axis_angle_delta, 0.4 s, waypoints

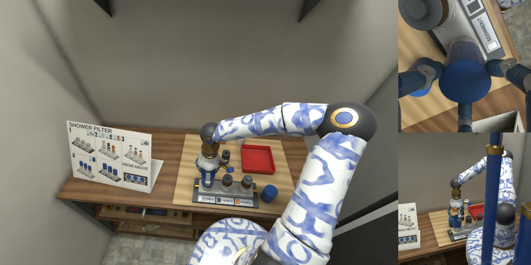R 396 150 159, -1 1 -100, -49 87 1, 51, tips 0 -34 146, 31 16 147, -27 16 146. Base. Head 5 47. Camera 20 158 820, 68 5 -73, 8 -100 0

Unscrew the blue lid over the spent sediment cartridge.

position: -0.1 0.1 0.1; rotation: 0.01 -0.01 1.00 49.1; gripper: 3.6; thumb: 0.0 1.2 -0.4; index: -1.5 -1.0 -0.5; middle: 1.2 -0.4 -0.3
